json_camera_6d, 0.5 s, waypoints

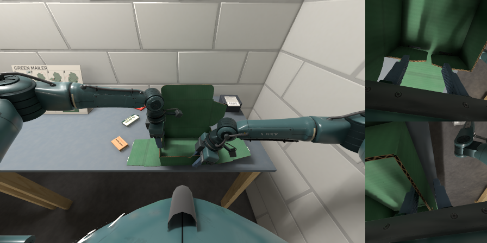R 54 166 518, -42 68 60, 0 67 -75, 29. L -97 78 548, 0 73 69, -1 69 -73, 64. Base. Head 0 42. Camera 508, 0 -74 -67
{"right": {"position": [0.054, 0.166, 0.518], "rotation": [0.906, 0.318, 0.280, -0.003, 0.665, -0.746], "gripper": 0.029}, "left": {"position": [-0.097, 0.078, 0.548], "rotation": [1.000, 0.008, -0.006, -0.010, 0.688, -0.726], "gripper": 0.064}, "base": [0.000, 0.000, 0.000], "head": [-0.001, 0.735]}

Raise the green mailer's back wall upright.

{"right": {"position": [0.066, 0.148, 0.500], "rotation": [0.906, 0.305, 0.295, 0.019, 0.665, -0.746], "gripper": 0.036}, "left": {"position": [-0.099, 0.084, 0.554], "rotation": [1.000, 0.014, -0.001, -0.010, 0.673, -0.740], "gripper": 0.057}, "base": [0.000, 0.000, 0.000], "head": [-0.001, 0.734]}
